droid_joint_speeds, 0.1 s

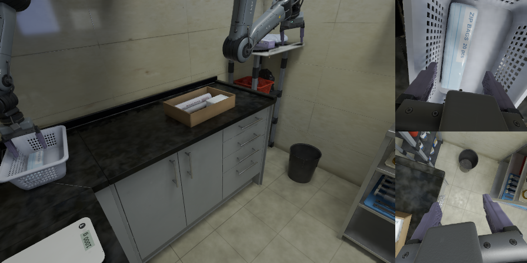R joints -4 -13 49 135 -5 -97 -26, 303 -506 1175, 33 -29 -90, -38 -91 15, 76. L joints -43 71 -71 62 25 12 122, -169 647 891, 0 -1 -100, 56 -83 1, 84. Torso joints 690. Base. Camera -832 -62 1338, 86 4 -51, 2 -100 -6

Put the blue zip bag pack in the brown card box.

[0.00, 0.00, 0.00, 0.00, 0.00, 0.00, 0.00, 0.20, 0.29, -0.48, 0.06, -0.70, -0.26, 0.27, -0.13, 0.10, 0.000, 0.000, 0.000, 0.00]
